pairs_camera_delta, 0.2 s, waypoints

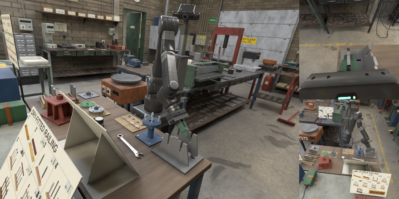R 178 166 845, 44 86 -27, -70 14 -70, 8. Base. Camera 548, 9 -93 -35

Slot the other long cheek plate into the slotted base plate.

position x=-2 y=+5 z=+3 rotation rx=+0.1 ry=+0.0 rz=-0.1 grip=-8 | base forward=+0 left=+0 turn_left=+0.0
